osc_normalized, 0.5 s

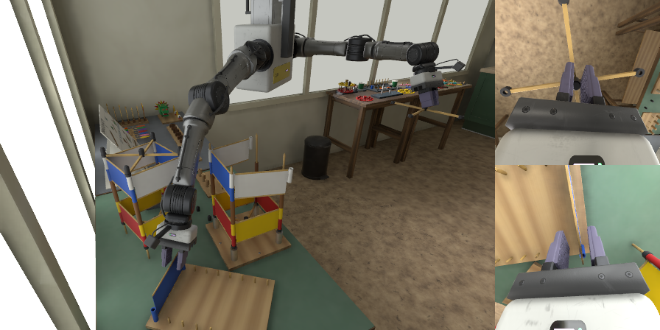R 170 -919 90, 3 -36 -93, -96 -27 7, 31. L 705 -144 391, 37 -29 -88, -62 -79 1, 14. Camera 598 -1286 676, -42 77 -48, 88 48 -1

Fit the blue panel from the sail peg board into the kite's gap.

[-0.003, 0.001, -0.001, 0.000, 0.000, 0.000, 1.00, 0.000, 0.000, 0.000, 0.000, 0.000, 0.000, 1.00]
